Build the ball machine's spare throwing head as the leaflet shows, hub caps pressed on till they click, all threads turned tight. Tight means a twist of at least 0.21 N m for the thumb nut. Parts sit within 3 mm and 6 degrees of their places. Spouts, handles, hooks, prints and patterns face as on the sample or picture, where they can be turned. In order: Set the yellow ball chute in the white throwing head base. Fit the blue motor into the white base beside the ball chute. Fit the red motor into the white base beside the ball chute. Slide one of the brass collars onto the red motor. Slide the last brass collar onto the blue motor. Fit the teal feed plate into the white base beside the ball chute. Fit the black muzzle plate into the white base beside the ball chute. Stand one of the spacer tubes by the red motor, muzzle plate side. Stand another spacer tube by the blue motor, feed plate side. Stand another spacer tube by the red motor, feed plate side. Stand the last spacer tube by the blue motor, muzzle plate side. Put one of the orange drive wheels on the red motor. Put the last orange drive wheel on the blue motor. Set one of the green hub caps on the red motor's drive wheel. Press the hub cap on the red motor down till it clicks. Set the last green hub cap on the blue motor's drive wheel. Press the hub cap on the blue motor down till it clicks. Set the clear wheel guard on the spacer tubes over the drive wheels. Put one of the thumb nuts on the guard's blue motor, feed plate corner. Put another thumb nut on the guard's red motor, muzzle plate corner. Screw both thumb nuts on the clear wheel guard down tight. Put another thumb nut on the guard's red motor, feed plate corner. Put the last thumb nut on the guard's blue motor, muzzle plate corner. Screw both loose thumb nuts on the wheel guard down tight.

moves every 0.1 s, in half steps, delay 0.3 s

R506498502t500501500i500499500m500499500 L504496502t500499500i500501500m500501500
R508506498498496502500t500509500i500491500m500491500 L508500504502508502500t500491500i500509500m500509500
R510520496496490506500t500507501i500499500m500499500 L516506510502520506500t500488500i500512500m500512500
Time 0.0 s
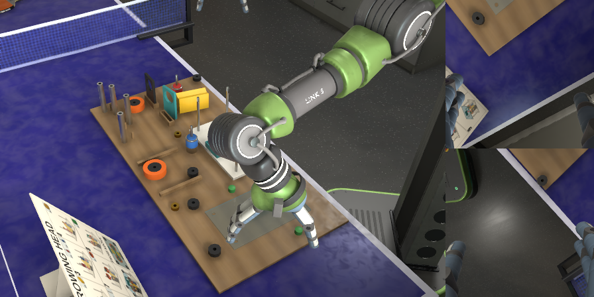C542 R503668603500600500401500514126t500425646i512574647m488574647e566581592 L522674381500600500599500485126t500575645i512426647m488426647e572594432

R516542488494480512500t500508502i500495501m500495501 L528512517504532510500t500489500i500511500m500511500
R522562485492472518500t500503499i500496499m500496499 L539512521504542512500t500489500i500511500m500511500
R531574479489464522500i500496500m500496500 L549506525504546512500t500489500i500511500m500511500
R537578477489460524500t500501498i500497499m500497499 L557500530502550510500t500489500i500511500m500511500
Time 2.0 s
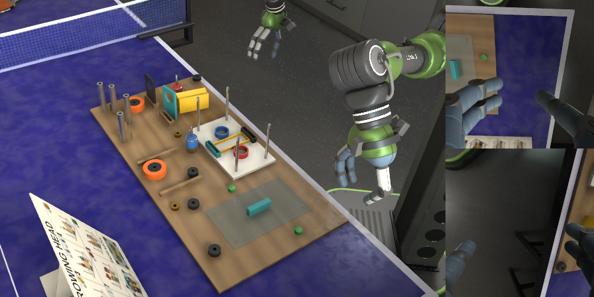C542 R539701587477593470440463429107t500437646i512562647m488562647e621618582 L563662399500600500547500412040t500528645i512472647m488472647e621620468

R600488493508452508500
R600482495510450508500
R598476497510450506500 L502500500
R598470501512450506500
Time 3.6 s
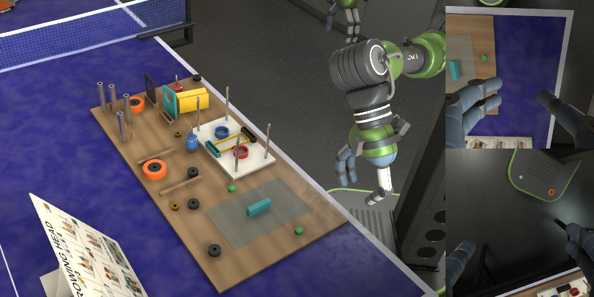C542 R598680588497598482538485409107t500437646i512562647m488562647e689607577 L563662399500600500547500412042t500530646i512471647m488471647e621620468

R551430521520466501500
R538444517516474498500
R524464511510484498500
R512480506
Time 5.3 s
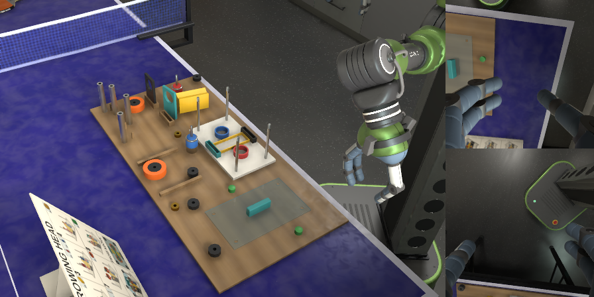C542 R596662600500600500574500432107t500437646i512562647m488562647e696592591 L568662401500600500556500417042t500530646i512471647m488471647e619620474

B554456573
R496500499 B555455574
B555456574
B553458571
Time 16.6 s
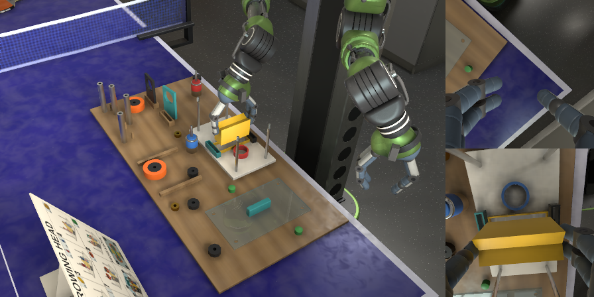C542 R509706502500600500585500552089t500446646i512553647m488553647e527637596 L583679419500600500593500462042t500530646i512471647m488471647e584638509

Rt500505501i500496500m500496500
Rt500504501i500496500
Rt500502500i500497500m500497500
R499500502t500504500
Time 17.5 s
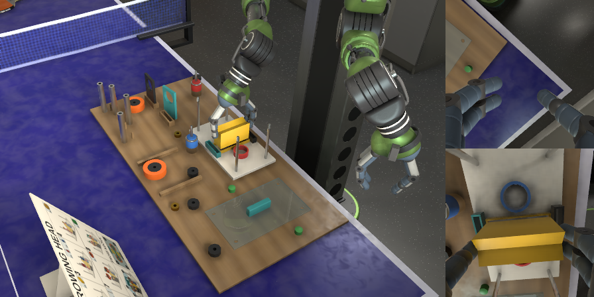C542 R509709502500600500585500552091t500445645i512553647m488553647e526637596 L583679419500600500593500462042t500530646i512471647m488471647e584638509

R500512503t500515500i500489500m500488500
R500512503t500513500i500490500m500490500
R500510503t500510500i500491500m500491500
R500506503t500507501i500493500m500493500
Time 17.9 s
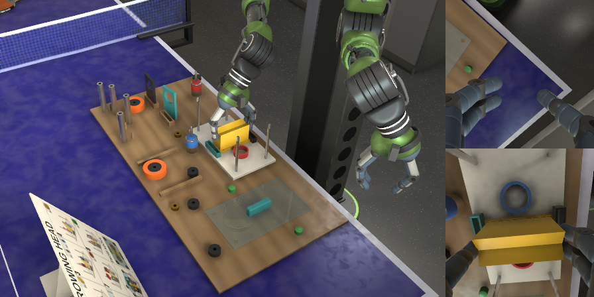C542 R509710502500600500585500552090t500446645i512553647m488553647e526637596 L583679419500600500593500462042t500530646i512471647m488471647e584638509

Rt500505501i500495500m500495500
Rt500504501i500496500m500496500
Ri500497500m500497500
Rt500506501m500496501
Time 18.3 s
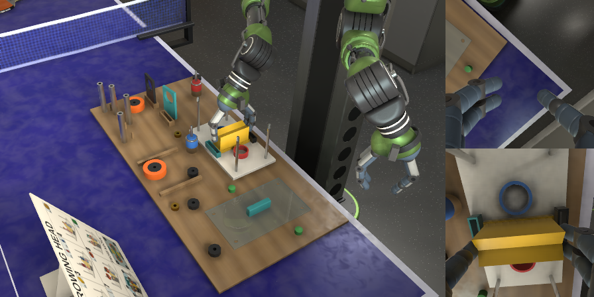C542 R509712502500600500585500552090t500445645i512553646m488553646e526637595 L583679419500600500593500462042t500530646i512471647m488471647e584638509

Rt500508501i500495501m500495501
Rt500509501i500493501m500493501
R500502503t500507500i500494500m500494500 L499498504
R500500503t500502500i500498500m500498500 L488500514500506500500
Rt500499500i500501500m500501500 L472502524500514500500
R500498503t500497500i500502500m500502500 L448504543500526500500
R500496503t500496500i500504500m500504500 L427508559500538500500
R500482503t500496500i500505500m500505500 L412510572500546500500
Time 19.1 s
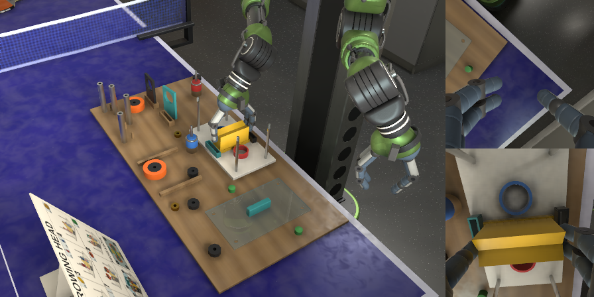C542 R509712502500600500585500552091t500445645i512553646m488553646e526637595 L583679419500600500592500462042t500530646i512471647m488471647e584638509

R499462504t500497500i500505500 L403512580500550500500
R494428513500502500500t500498500i500503500 L399510582499550502500
R485402527500504500500t500504500i500495500m500495500 L399510582500550503500
R469390549500512500500t500512500i500488500m500488500 L399512582500552503500
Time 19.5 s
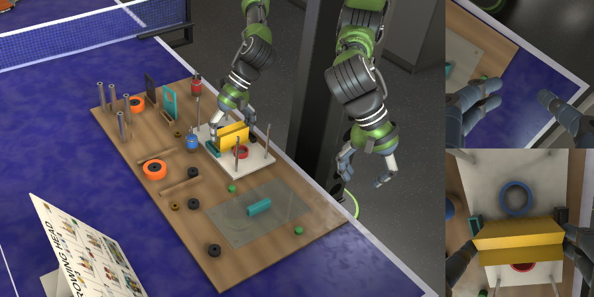C542 R509712502500600500585500552097t500442646i512556646m488556646e526637595 L575680425501600500586499450042t500530646i512471647m488471647e586638516

R451394574500516500500i500487500m500488500 L399512582502552501500
R434414596500522500500t500511500i500488500m500488500 L398512584502552501500
R423434613502526501500t500512500i500488500m500488500 L398512584502552501500
R416458623502528501500t500512500i500488500m500488500 L396512582500552503500
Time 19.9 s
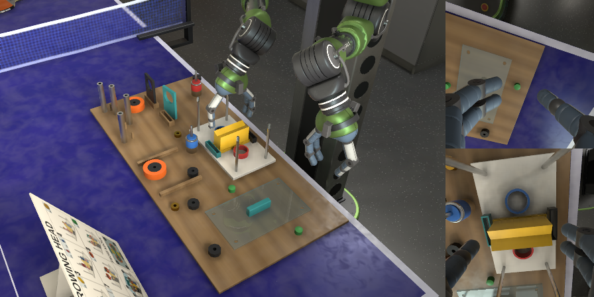C542 R507699505500600500586500550092t500445646i512554646m488554647e526637600 L557682439501600500567499426042t500530646i512471647m488471647e591637524

R414474626502530501500t500512500i500488500m500488500 L397512581500552503500
R413484628500530500500t500502500i500499500m500499500 L397512581500552503500
R413490628502530501500t500507498i500494499m500494499 L399512582502552501500
R413492628502530501500t500505500i500495500m500495500 L397512581502552501500
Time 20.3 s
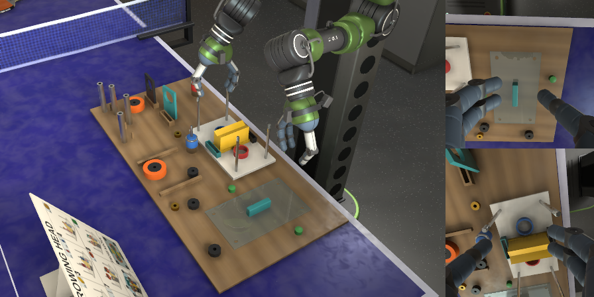C542 R495687520500600500592500539062t500460646i512539646m488539647e528638612 L541684451501600500543499410042t500530646i512471647m488471647e597636525

R414494626502530501500i500495500m500495500 L397512581502552501500
R422494617500528503500t500502500i500498500m500498500 L397512581502552501500
R432494602500524503500t500510498i500493499m500493499 L397512581502552501500
R448496579500518503500t500503499i500498500m500498500 L397512581502552501500
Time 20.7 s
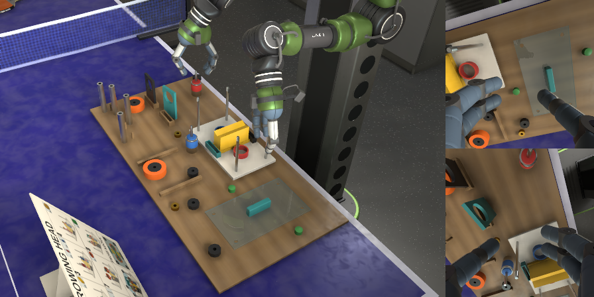C542 R481685540501600500597499523046t500468645i512532646m488532646e534636623 L525686464501600500517500401042t500530646i512471647m488471647e598636521

R463496555502512501500t500498501i500500501m500500501 L397512581502552501500
R480498533502508501500 L397512581502552501500
L399516579502552501500
Rm500501500 L401528579502550501500
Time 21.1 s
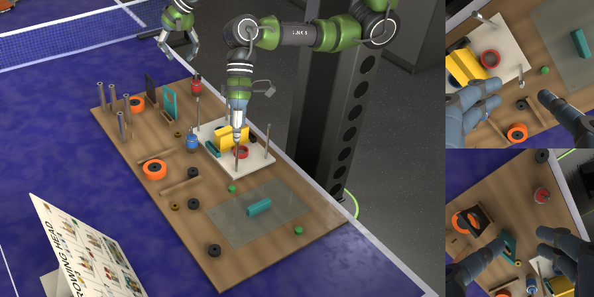C542 R470684557500600499600500510035t500475644i512527646m488526646e541635626 L509688476501600500488500401042t500530646i512471647m488471647e593637516

L404544576502548501500
L423562563500540503500
L444574547500530503500
L470570527
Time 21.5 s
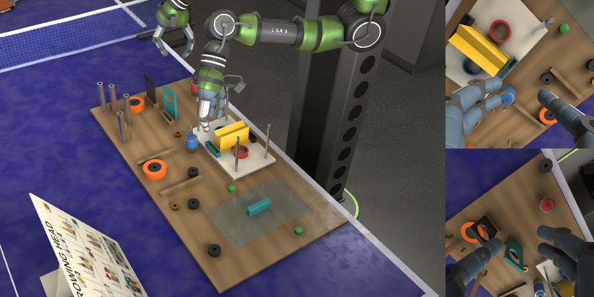C542 R467684561500600500600500506041t500470646i512529647m488529647e543634626 L492691489501600500461500408042t500530646i512471647m488471647e584638514

L486556514502508501500
hold
L500516503
hold
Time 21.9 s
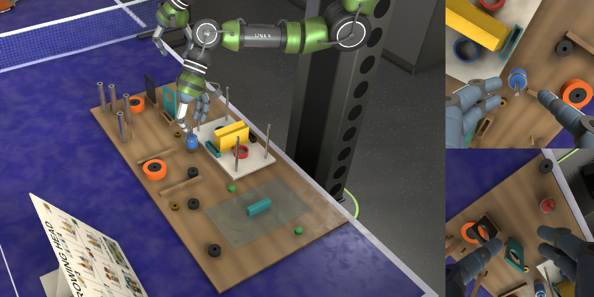C542 R467684561500600500600500506041t500470646i512529647m488529647e543634626 L482700497501600500446500416042t500530646i512471647m488471647e577637514

hold
hold
hold
L501498498
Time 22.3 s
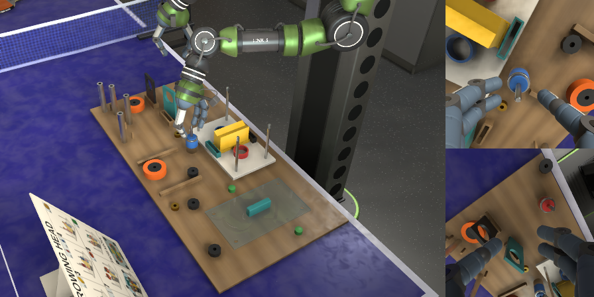C542 R467684561500600500600500506041t500470646i512529647m488529647e543634626 L481706498500600500444500417042t500530646i512471647m488471647e576637514

hold
R501498498
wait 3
L502518501
L502538501
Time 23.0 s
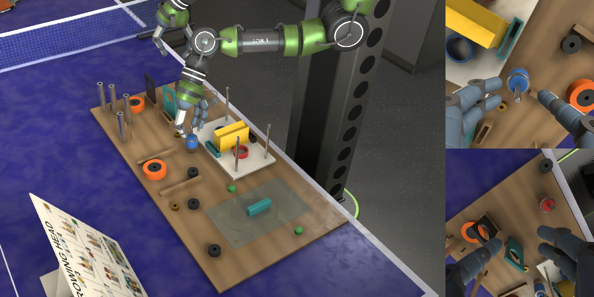C542 R467684561500600500600500506041t500470646i512529647m488529647e543635626 L481706498500600500444500417042t500530646i512471647m488471647e576637514

L502552501
L502552501t500495500i500505500m500505500
L502540501i500506500m500506500
L502524501499502502500t500494500i500506500m500506500
Lt500498499i500502499m500502499
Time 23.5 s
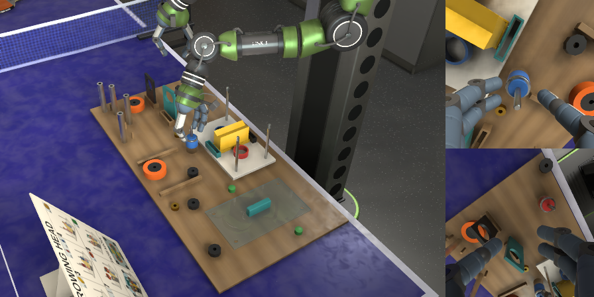C542 R467684561500600500600500506041t500470646i512529647m488529647e543635625 L481709498500600500444500417042t500530646i512471647m488471647e575637514

Lt500494498i500505498m500505498
Lt500488496i500509497m500509497
L503500500t500483494i500513496m500513496
Li500513496
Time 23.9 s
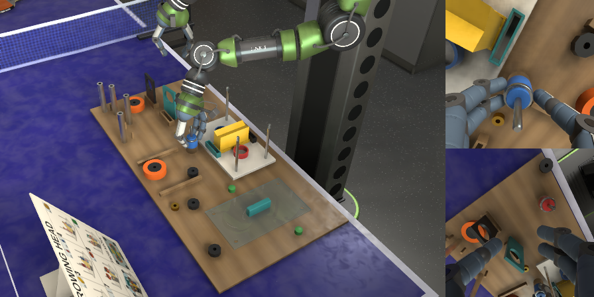C542 R467684561500600500600500506041t500470646i512529647m488529647e543635625 L481715498500600500444500417031t500524646i512476647m488477647e574637514

hold
hold
hold
hold
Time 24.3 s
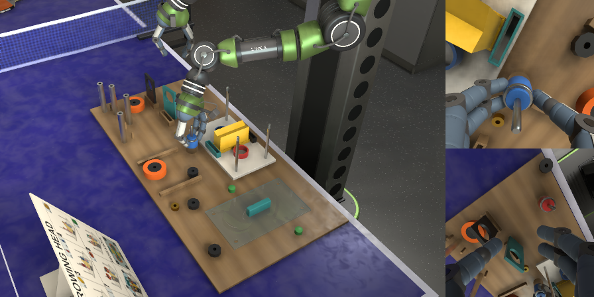C542 R467684561500600500600500506041t500470646i512529647m488529647e543635625 L481716498500600500443500418025t500521644i512478646m488479646e574637514

L503498503
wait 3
R503512500 L503484500
R503530500 L503464500
R503560500 L506430502
R502582501 L512404508500502500500
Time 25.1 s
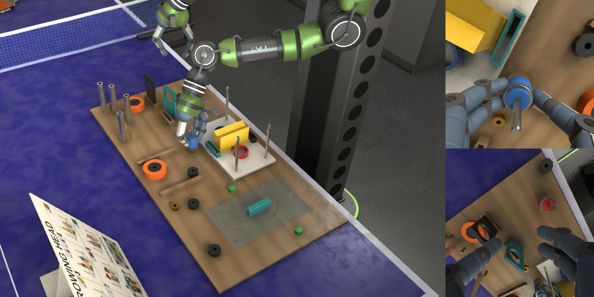C542 R467684561500600500600500506041t500470646i512529647m488529647e543635625 L481716498500600500443500418025t500521644i512478646m488479646e574637514

R502592501 L533396523500508500500
R502590501 L557408538501516498500
R502572501 L582456554501522498500
R503552500 L594506562503526497500
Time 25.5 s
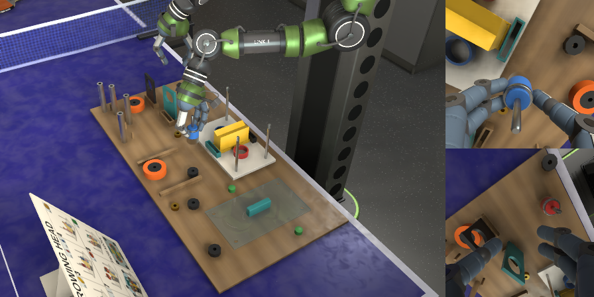C542 R467693561500600500600500506041t500470646i512529647m488529647e543635626 L482705498500600500443500418025t500521644i512478646m488479646e577637514

R503530500 L591540559500526497500
L578552550500522497500
L555550534501516498500
L533542520
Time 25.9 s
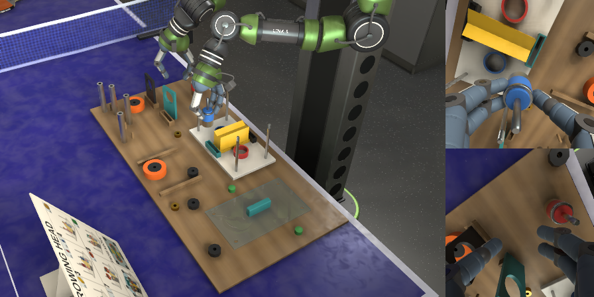C542 R467704561500600500600500506041t500470646i512529647m488529647e542635625 L493699506500600500434500425025t500521644i512478646m488479646e589638514

L515528510
R502500501
hold
hold
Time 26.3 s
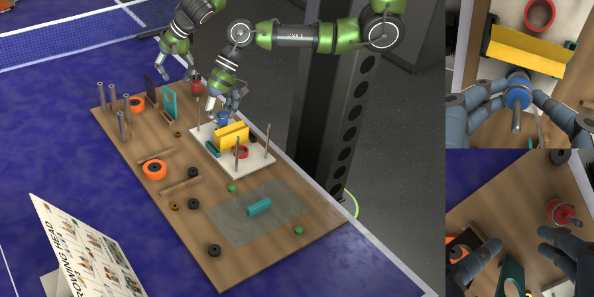C542 R467706561500600500600500506041t500470646i512529647m488529647e542635625 L502707512501600500428501431025t500521644i512478646m488479646e598637512

hold
R502484501 L501500498
R506468502500496500500 L500502497
R523452509500486500500 L498504499
R543450518500472500500 L500506500
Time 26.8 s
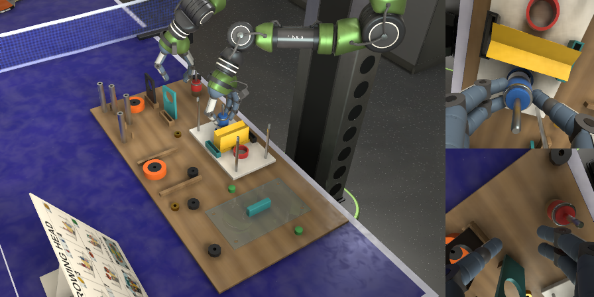C542 R467706561500600500600500506041t500470646i512529647m488529647e542635625 L502708512501600501427501431025t500521644i512478646m488479646e598637512

R560462525500460500500 L502508501
R569482530500454500500 L502510501
R568512529500456500500 L502514501
R559536524498464499500 L502518501
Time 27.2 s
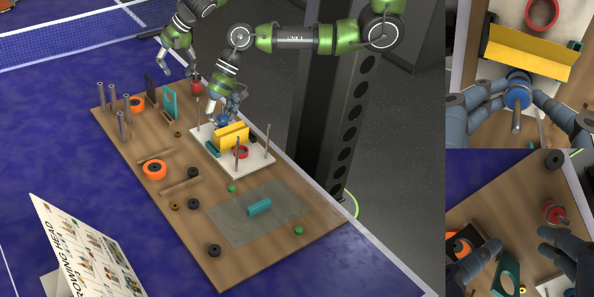C542 R470700562500600500599500512041t500470646i512529647m488529647e544634628 L502709512502600501428502431025t500521644i512478646m488479646e598637512

R540546515498476499500 L502518501
R522544508 L500516500
R509530502
R504516501500498500500 L500506500
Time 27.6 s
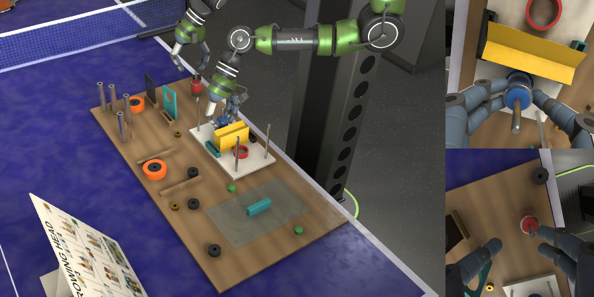C542 R480700566500600500594500535041t500470646i512529647m488529647e551630637 L502711512501600501428501431025t500521644i512478646m488479646e597637512

hold
hold
R500500500
hold
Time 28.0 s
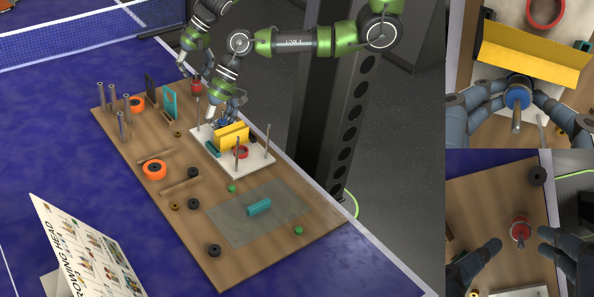C542 R482705567500600500592500540041t500470646i512529647m488529647e552629638 L502713512502600501428501431025t500521644i512478646m488479646e597637512

R500504500 Lt500489497i500510498m500509498
R500520500 Lt500496499i500504499m500503499
R500540500 L503500500t500501500i500499500m500499500
R500552500 Lt500502500i500498500m500498500
R500554500t500505500i500495500m500495500 L503496500t500503500i500497500m500497500
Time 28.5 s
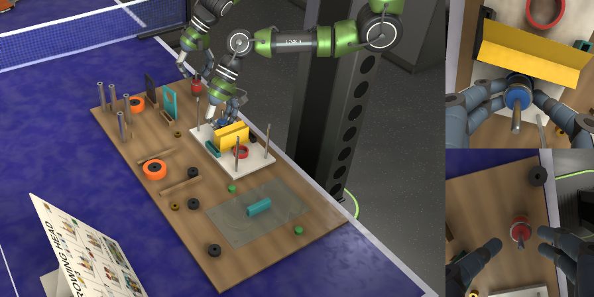C542 R482706567500600500592500540041t500470646i512529647m488529647e552629638 L502713512501600501428501431025t500521644i512478646m488479646e597637512

R501540498i500494500 L501484498t500503500i500497500m500497500
R501524498t500506500i500494500m500494500 L501464498
Rt500502500i500499500m500498500 L508434491500498500500t500502500i500498500m500498500
R502504501t500506499i500496499m500496499 L517406477500494500500t500498501i500503501m500503501
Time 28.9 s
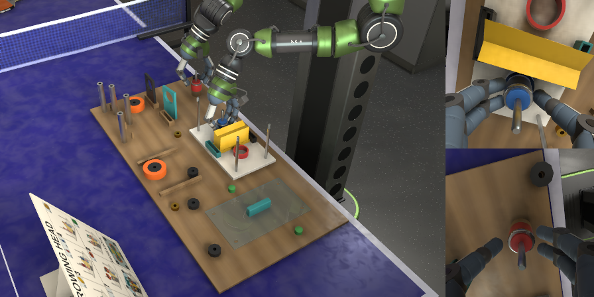C542 R482714567500600500592500540037t500473646i512526647m488527647e551630636 L502713512502600501428501431031t500524645i512476646m488476646e597637512

Rt500511496i500491497m500491497 L533394455500488500500t500497501
Rt500517494i500486496m500487496 L548398431500482500500i500505500m500504500
Rt500515494 L562416408500478500500t500496499i500504499m500503499
Rt500514495 L571436392499474502500t500499500i500501500m500501500
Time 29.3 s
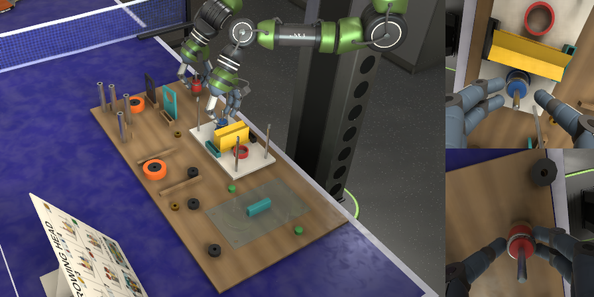C542 R482716567500600500592500540028t500478645i512522647m488523646e550630636 L503703510501600501429501430033t500525645i512475647m488476646e599636512

Ri500489497 L578456383499472502500i500501500
Rt500513496 L582470378497470500500
Rt500512496m500489497 L584478377497470500500
L583484374497470500500
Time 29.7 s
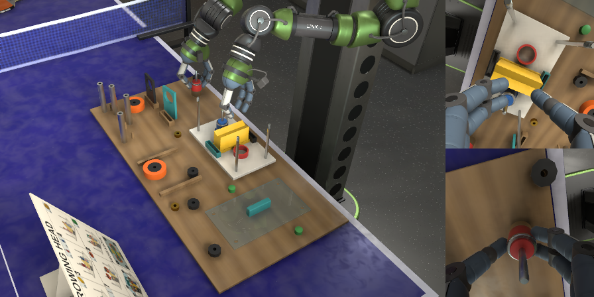C542 R482716567500600500592500540025t500479645i512521646m488522646e550630636 L512690496501600501437501422027t500522645i512478647m488479646e608635515

L582486376497470500500
L581488377497470500500
Ri500490497m500490497 L574488387497472500500
Rt500511496 L566490401497476500500
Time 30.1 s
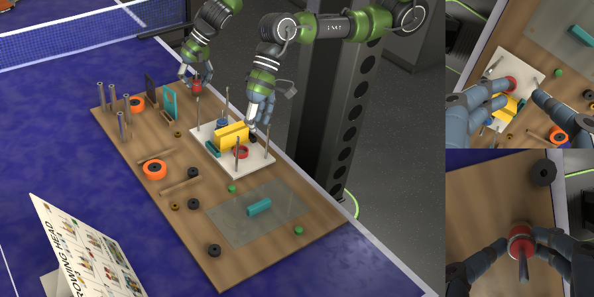C542 R482716567500600500592500540025t500479645i512521646m488522646e550630636 L525686476500600501451501413027t500523645i512479647m488478647e613633525

L549492424498482499500
L535496446498486499500
L520498470
L510498485
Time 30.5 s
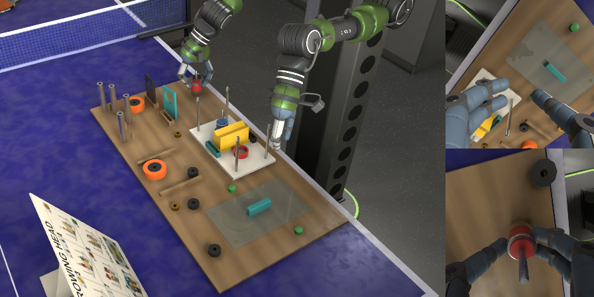C542 R482716567500600500592500540025t500479645i512521646m488522646e550630636 L536684459499600500464500407027t500523645i512479647m488478647e607633533

hold
L501498498
hold
hold
